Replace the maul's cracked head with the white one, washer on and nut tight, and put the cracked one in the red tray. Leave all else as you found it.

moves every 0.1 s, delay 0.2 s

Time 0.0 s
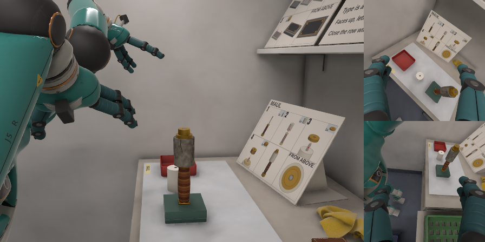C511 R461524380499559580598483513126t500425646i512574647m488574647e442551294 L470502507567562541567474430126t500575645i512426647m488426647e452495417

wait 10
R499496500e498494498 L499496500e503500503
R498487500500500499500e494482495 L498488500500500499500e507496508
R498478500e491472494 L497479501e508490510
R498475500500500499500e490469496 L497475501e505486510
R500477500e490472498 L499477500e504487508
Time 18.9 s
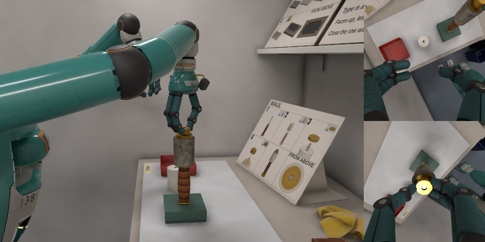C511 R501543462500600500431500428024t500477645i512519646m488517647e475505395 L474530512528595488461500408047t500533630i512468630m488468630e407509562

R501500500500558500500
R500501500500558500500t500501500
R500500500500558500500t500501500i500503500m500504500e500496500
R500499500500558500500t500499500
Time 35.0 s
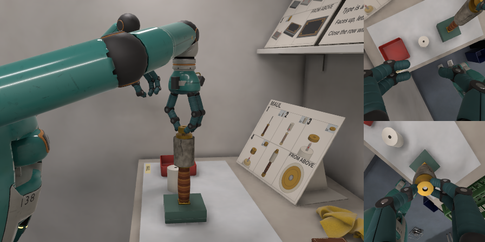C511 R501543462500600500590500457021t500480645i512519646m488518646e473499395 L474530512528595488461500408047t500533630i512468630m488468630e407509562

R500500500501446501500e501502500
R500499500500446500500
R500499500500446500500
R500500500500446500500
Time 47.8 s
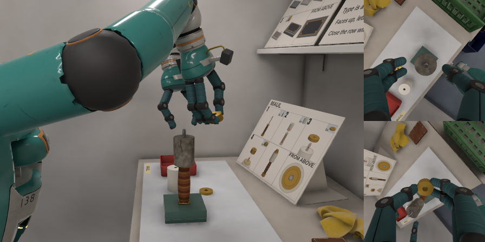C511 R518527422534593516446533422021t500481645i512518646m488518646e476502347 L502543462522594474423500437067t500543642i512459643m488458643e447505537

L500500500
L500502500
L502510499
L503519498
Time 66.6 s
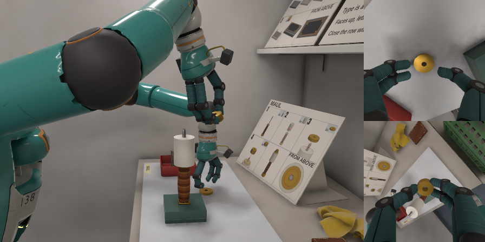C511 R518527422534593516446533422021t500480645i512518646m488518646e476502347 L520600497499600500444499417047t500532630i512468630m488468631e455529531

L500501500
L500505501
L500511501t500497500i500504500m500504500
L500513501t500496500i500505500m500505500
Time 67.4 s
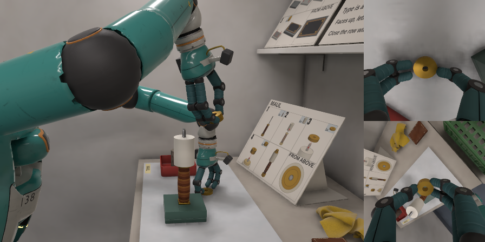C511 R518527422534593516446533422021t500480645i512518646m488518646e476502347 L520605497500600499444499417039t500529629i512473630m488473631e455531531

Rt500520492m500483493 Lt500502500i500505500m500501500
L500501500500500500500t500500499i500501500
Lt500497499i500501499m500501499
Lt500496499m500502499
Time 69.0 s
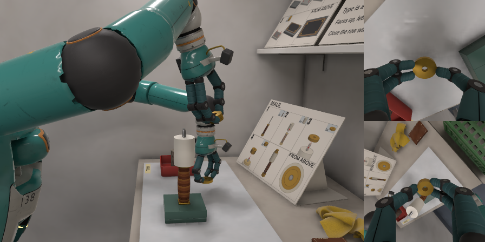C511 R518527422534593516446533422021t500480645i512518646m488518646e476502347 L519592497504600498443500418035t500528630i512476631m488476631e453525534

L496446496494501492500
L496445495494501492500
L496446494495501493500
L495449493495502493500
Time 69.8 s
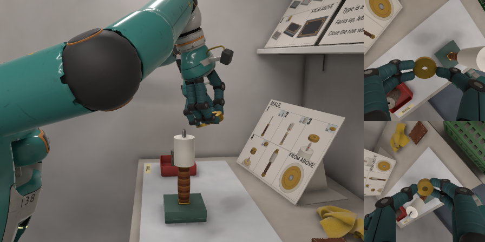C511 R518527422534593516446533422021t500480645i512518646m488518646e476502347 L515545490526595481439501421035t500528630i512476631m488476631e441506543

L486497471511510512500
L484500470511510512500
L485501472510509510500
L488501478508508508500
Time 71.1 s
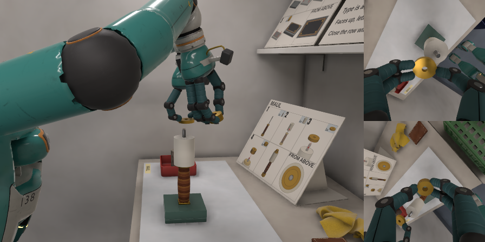C511 R518527422534593516446533422021t500480645i512518646m488518646e476502347 L503541470500600500423500437035t500528630i512476631m488476631e456501524

L497502484
L498504491500500501500
L499505497
L500505499
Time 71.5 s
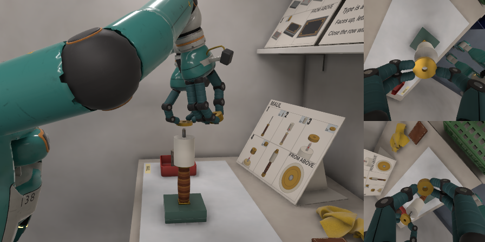C511 R518527422534593516446533422021t500480645i512518646m488518646e476502347 L502542463498600500423498437035t500528630i512476631m488476631e458501520

L500505500
L500504500e499498501
L500503500
L500501500
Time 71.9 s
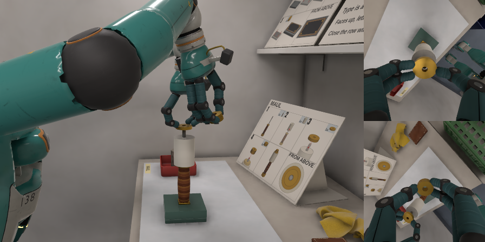C511 R518527422534593516446533422021t500480645i512518646m488518646e476502347 L501545462497600500423498437035t500528630i512476631m488476631e458502520

hold
hold
L500505500
L500510500
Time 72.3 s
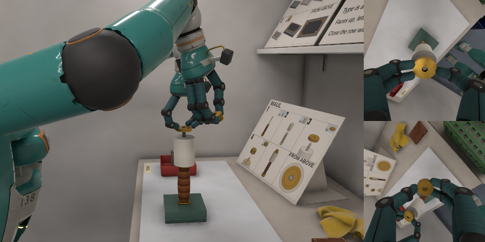C511 R518527422534593516446533422021t500480645i512518646m488518646e476502347 L502545462497600500423498437035t500528630i512476631m488476631e458501520

L500512500
L500509500
L499505500
L499502500
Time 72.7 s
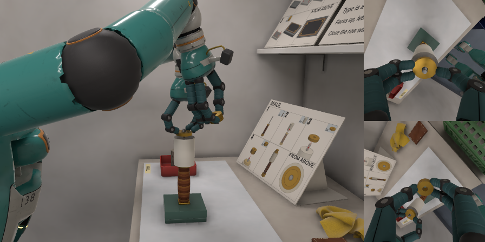C511 R518527422534593516446533422021t500480645i512518646m488518646e476502347 L502549462497600500423498437035t500528630i512476631m488476631e458504521

L500501500
hold
Lt500495498m500504499
Lt500498500i500501500m500501500
L500500500t500501500i500499500m500499500
Lt500502500i500498500m500498500
L500498500t500504500i500496500m500496500
L500489500500499499500t500505500i500495500m500495500
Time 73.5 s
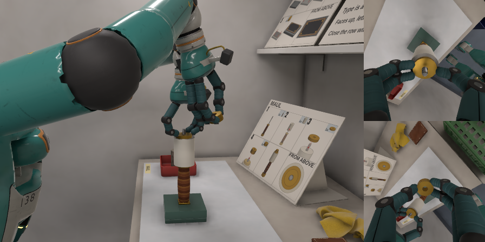C511 R518527422534593516446533422021t500480645i512518646m488518646e476502347 L502550462497600500423498437036t500529630i512476631m488475631e458504521

L499478501499497499500t500505501i500492501m500493501
L495471509498494497500t500503501i500494501
R499500502500500501500 L489470519497491495500m500496501
R494502512499500503500 L481478531496489494500
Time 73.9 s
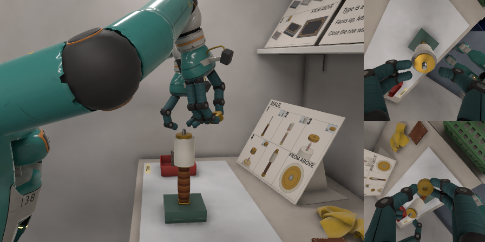C511 R518527422534593516446533422021t500480645i512518646m488518646e476502347 L501542464500600498426499433048t500534631i512469631m488469631e456500522

R487505524497500506500 L476488541495489493500
R481508536496500508500 L474493547495489494500t500499500e456498548
R478510542495500510500 L473494548496488494500e450497543
R477510544495500511500 L474494545496489494500e448500538
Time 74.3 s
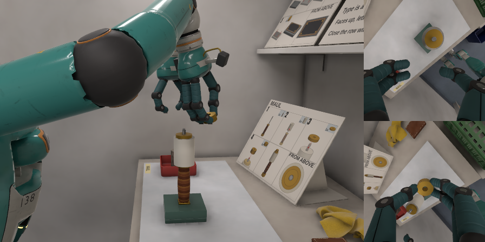C511 R513529431526596513444526421021t500480645i512518646m488518646e478501357 L492535480511599492438501422050t500535631i512467632m488467632e441498541

R476510545495500511500 L473493545496489494500e443500534
R475510545495500511500 L473493545496489495500
R477510543495500510500 L475493543496489495500
R482509534496500508500 L480495535497492496500
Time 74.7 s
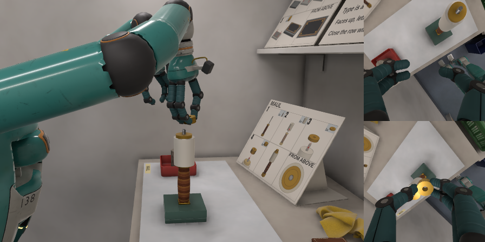C511 R503533448512599506441512420021t500480645i512518646m488518646e478501374 L482533497521597489450501413049t500534631i512467632m488467632e423498553

R487506523497500506500 L486496525498494497500
R494503512 L493498512
R498501505500500501500
L500500500500500500500
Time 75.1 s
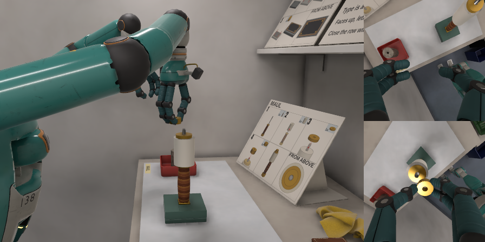C511 R495537462500600500440500420021t500480645i512518646m488518646e474502394 L474531511527595488461499408049t500534631i512467632m488467632e401498560

hold
hold
hold
R510502500
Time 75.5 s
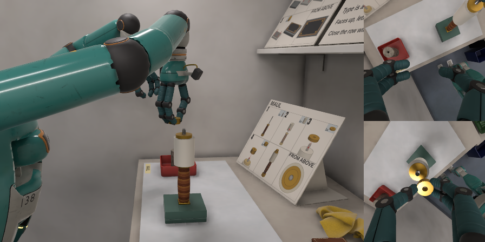C511 R495537462500600500440500420021t500480645i512518646m488518646e474502394 L474531511528595488461499408049t500534631i512467632m488467632e400498560

R518505500
R516506500
R509506500
R504506500
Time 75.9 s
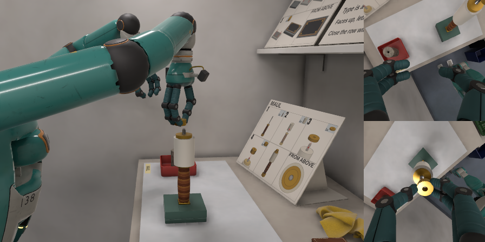C511 R500538462500600500440500420021t500480645i512518646m488518646e474502395 L474531511527595488461499408049t500534631i512467632m488467632e400498560

R501506500 L500500500
R500505500
R500504500
hold
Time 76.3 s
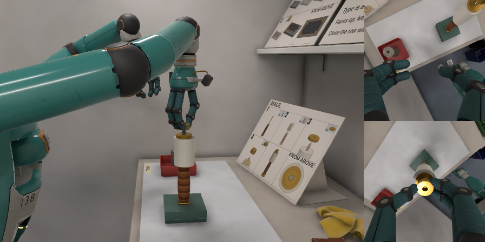C511 R502541462500600500440500420021t500480645i512518646m488518646e474504396 L474531511527595488461499408049t500534631i512467632m488467632e400498560

hold
R500500500
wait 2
R500502500
R500505500500504500500
R500504500500524500500e500497497
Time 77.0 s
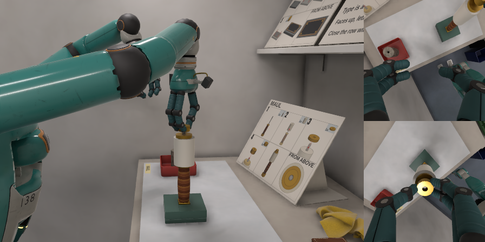C511 R502542462500600500440500420021t500480645i512518646m488518646e475505396 L474531511527595488461499408049t500534631i512467632m488467632e400498560

R500501500500545500500
R500502500500555500500
R500502500499557500500
R500502500499558501500
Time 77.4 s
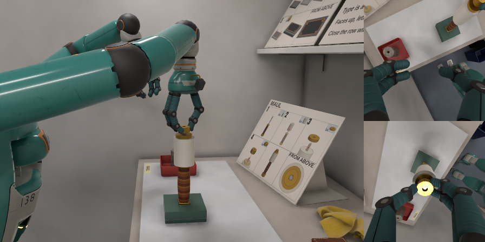C511 R502543462500600501407501464020t500480645i512518646m488518646e475504395 L474531511527595488461499408049t500534631i512467632m488467632e400498560

R500502500500557501500e500498499
R500502500500557500500
R499502500500557500500
R499502500500557500500
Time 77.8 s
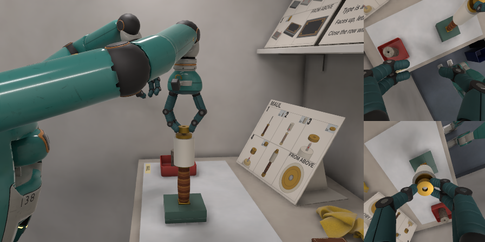C511 R502543462500600500412500547020t500480645i512518646m488518646e474503395 L474531511527595488461499408049t500534631i512467632m488467632e400498560

R500502500500557501500e500498499
R500502501500557501500
R499502501500557500500
R499502500500558500500e500497498
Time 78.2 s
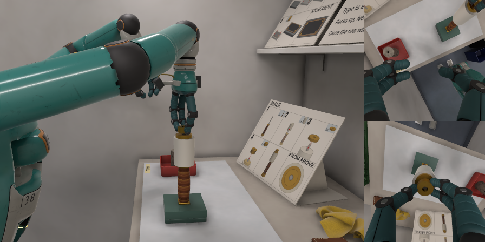C511 R502543462500600500478500597020t500480645i512518646m488518646e474503394 L474531511527595488461499408049t500534631i512467632m488467632e400498560

R500502500500558501500
R500502501500557501500
R500502501499557500500e499498501
R500502501499557500500
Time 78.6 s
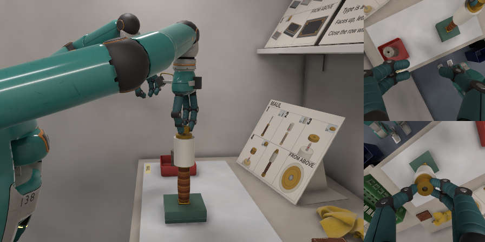C511 R502543462500600500551500586020t500480645i512518646m488518646e474502394 L474531511528595488461499408049t500534631i512467632m488467632e400498560

R500502501500558500500e499496498
R500502501500558500500
R500502500500557500500
R500502501500557500500e499496499
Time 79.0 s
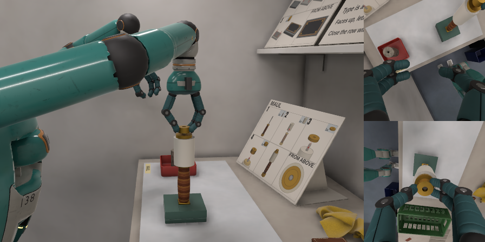C511 R501543462500600500598500518020t500480645i512518646m488518646e474500394 L474530511528595488461499408049t500534631i512467632m488467632e400498560

R500502501500558500500
R500502501500557500500
R500502500499557501500t500515495i500487496m500488496
R501502500499557501500t500505499i500496499m500496499e497495500
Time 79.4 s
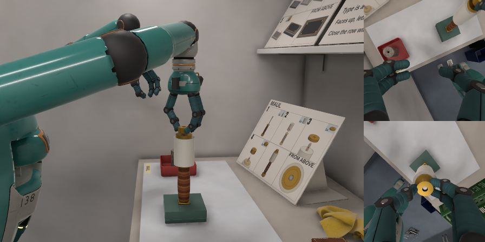C511 R501543462501600501570500428020t500480645i512518646m488518646e473498394 L474531511527595488461499408049t500534631i512467632m488467632e400498560

R500502501500549500500t500499500i500501500m500501500
R500502500500509500500t500498500i500502500m500502500
R500501500500466500500t500497500i500503500m500503500
R500500500500446500500t500496500i500504500m500504500
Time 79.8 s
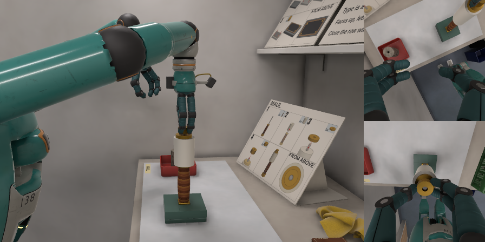C511 R502543462500600500517500401024t500479646i512520647m488520646e473497394 L474531511528595488461499408049t500534631i512467632m488467632e400498560

R500498500500442500500e500502500
R500498499500441500500i500503500
R500498499500442500500m500502500
R500500500501442500500e501501499
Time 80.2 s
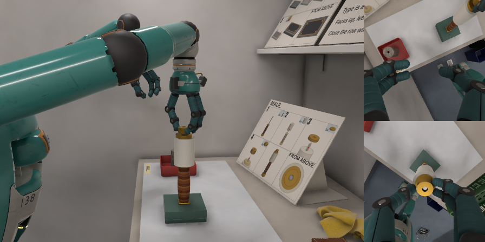C511 R501543462500600500587500452032t500474646i512524647m488523646e473499394 L474531511527595488461499408049t500534631i512467632m488467632e400498560

R501500500501442500500
R501500500500442500500
R500500500500441500500
R500500500500442500500
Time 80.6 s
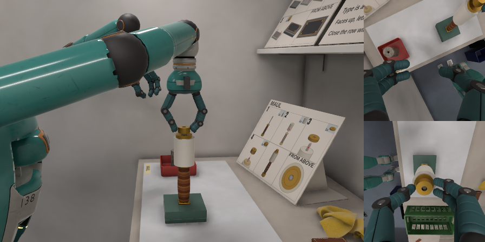C511 R502543462500600500593500536033t500474646i512525647m488525646e474500394 L474531511528595488461499408049t500534631i512467632m488467632e400498560

R501500500500442500500e499501499
R500501500500441500500
R500500500500442500500
R500501501500441500500
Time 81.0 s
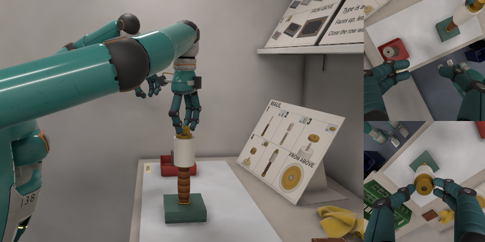C511 R502542462500600500532500595033t500474646i512525647m488525646e474501395 L474530511528595488461499408049t500534631i512467632m488467632e400498560

R500500501501442500500e501501501
R500500500500442500500
R500500500500441500500
R500500501500441500500
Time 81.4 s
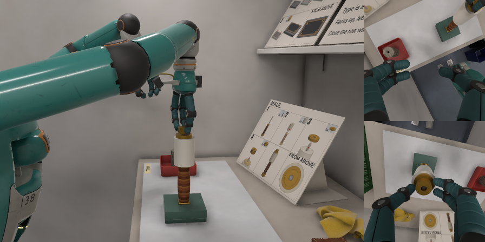C511 R502543462500600500458500591033t500474646i512525647m488525646e474503395 L474531511527595488461499408049t500534631i512467632m488467632e400498560

R500500500500442500500e500501501
R500500500501442500500
R500500500501442500500
R500501500500441500500e499500499
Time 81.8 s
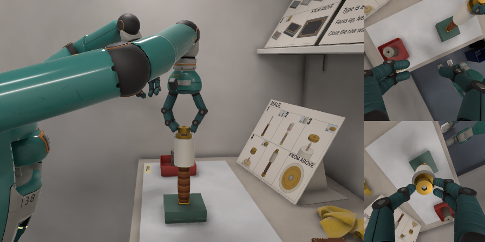C511 R502542462500600500403500525033t500474646i512525647m488525646e474504395 L474531511528595488461499408049t500534631i512467632m488467632e400498560

R499500501500442499500t500501500i500499500
R499499500500442499500t500505499i500497499m500498500
R500501500500447500500t500504500i500496500
R500500500500467500500t500505500i500495500m500496500
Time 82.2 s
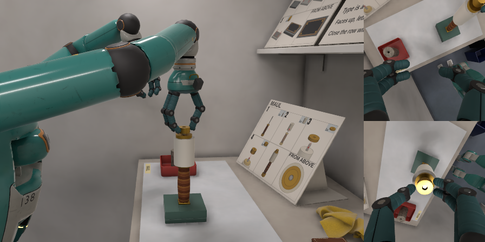C511 R501543462500600500427500432032t500475646i512524647m488525646e474504395 L474531511527595488461499408049t500534631i512467632m488467632e400498560

R500501500500488500500t500505500i500496500m500496500
Rt500500499i500499500m500496500
Rt500499500m500496501
Rm500496501
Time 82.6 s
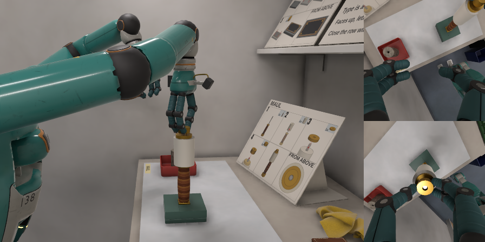C511 R502543462500600500450500413025t500479646i512521647m488521646e475505396 L474531511527595488461499408049t500534631i512467632m488467632e400498560

Rt500507498i500496499m500498499
Rt500515495i500490497m500492497
Rt500520492i500485495m500488495
R500500500500504500500t500515494i500488496m500490496
R500500500500524500500i500487496m500490496e500498500
R500500500500546500500t500514495
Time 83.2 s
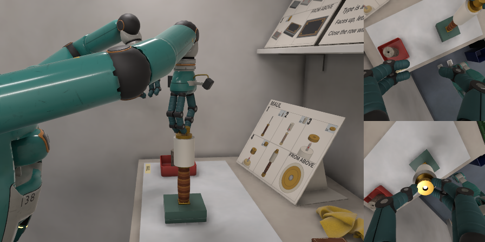C511 R502543462500600500448500415022t500481645i512521646m488519646e475505396 L474531511527595488461499408049t500534631i512467632m488467632e400498560

R501500500500556500500
R501500500500557501500t500515494m500490496e499496500
R500500500500558501500t500518493i500485495m500488496
R500500500500559500500t500515494i500486495m500490496
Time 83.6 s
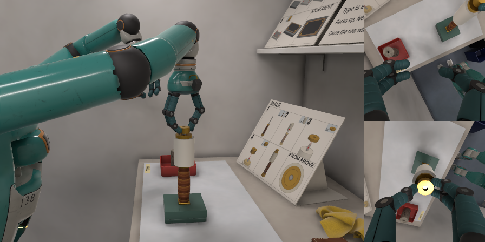C511 R502543462500600500403500474021t500480645i512520646m488518646e474504396 L474531511528595488461499408049t500534631i512467632m488467632e400498560

R500500500499558500500t500517493i500485495m500488496
R500500500499558500500t500519492i500483494m500486495e499496500
R500500500500558500500t500520492i500482494
R500500499500559500500
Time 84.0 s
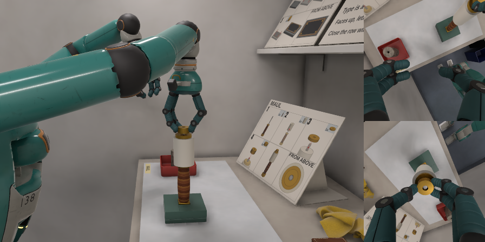C511 R502543462500600500419500558021t500481645i512520646m488518646e474503396 L474531511527595488461499408049t500534631i512467632m488467632e400498560

R500500500500559500500
R500500500500558500500e499496498
R499500500500558500500
R499500500500559501500
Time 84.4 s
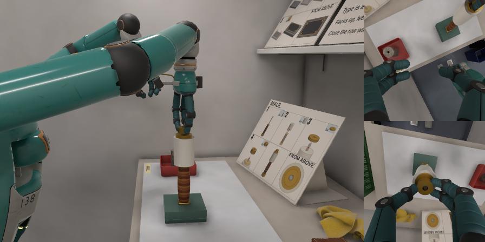C511 R502543462500600500493500600021t500481645i512520646m488518646e474502395 L474531511528595488461499408049t500534631i512467632m488467632e400498560

R500500500500558501500
R500500500499559500500e498495498
R500500500499559500500
R500500500500559500500
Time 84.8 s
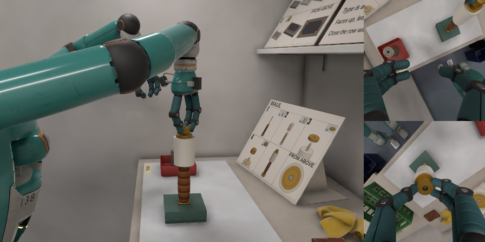C511 R502543462500600500572500570021t500481645i512520646m488518646e474501395 L474531511527595488461499408049t500534631i512467632m488467632e400498560

R500500500500558500500
R500500499499558500500e499496500
R500500500499558500500
R500500500500558500500e499494499
